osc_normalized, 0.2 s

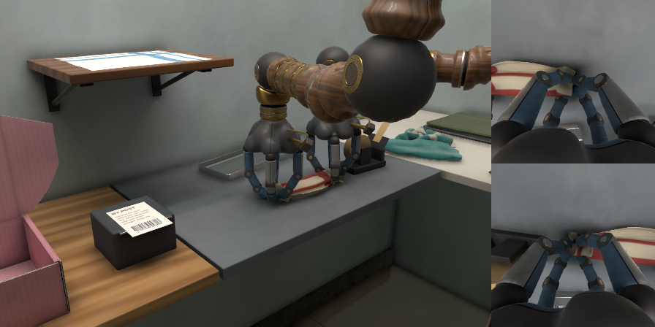R 479 -45 19, 0 -9 -100, 70 72 -6, 13, tips 0 -14 179, 22 -1 179, -2 19 179, -17 0 179. L 480 164 19, 0 0 -100, -70 71 0, 9, tips 0 13 179, 19 1 179, -1 -15 179, -16 0 179. Base. Camera -232 771 432, 75 -56 -34, -60 -80 -1

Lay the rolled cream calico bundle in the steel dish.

[-0.001, 0.009, -0.002, 0.033, 0.004, -0.001, 1.00, 0.000, 0.024, -0.004, -0.015, -0.001, 0.001, 0.004, -0.017, 0.000, 0.023, 0.000, 0.000, -0.001, -0.013, 0.001, 0.000, 0.000, 0.000, 1.00, 0.000, -0.018, 0.001, -0.018, -0.001, 0.001, -0.003, 0.019, 0.001, 0.021, 0.000, 0.001, 0.000, 0.000, 0.000]
